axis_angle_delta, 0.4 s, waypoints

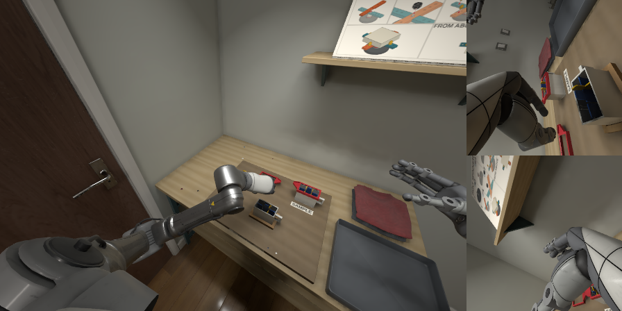R 527 -239 1200, 19 98 12, 98 -18 -7, 104, tips 9 -10 133, 25 112 135, 7 113 135, -11 113 131. L 588 88 952, 66 4 -75, -19 97 -11, 12, tips 15 -31 134, 16 -70 135, 7 -48 79, -11 -44 71. Base. Camera 133 33 1471, 72 31 -62, 39 -92 0

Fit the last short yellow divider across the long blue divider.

right position: 0.0 -0.1 0.0; rotation: -0.28 -0.96 0.00 0.1
left position: 4.5 3.8 -0.2; rotation: 0.08 -0.06 1.00 32.3; gripper: 1.2; thumb: 0.0 0.0 0.0; index: 0.0 0.0 0.0; middle: 0.0 0.1 0.2; ring: 0.0 0.0 -0.1
base: 0.0 0.0 0.0
